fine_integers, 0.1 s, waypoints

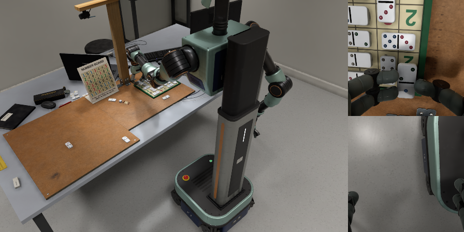R 2 -310 447, 0 0 -100, 9 100 0, 126, tips 0 -75 146, 12 74 147, -12 74 147. L 627 113 788, 1 -8 -100, -8 99 -8, 18, tips 0 18 129, 12 -16 131, -12 -16 131. Base. Camera -756 879 1793, 61 -46 -64, -62 -78 -3
243,-30971,44674,1371,31382,55,12610,0,-7490,14558,1151,7364,14673,-1151,7364,14673,62705,11326,78783,-1296,31321,-1263,1767,0,1834,12931,1151,-1640,13092,-1152,-1646,13063,0,0,0

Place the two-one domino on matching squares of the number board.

228,-30968,44679,1369,31376,30,12610,0,-7487,14560,1152,7360,14675,-1151,7360,14675,62675,11273,78854,-1297,31358,-1051,286,0,1458,12756,1151,-1331,12971,-1152,-1338,12940,-9,33,4
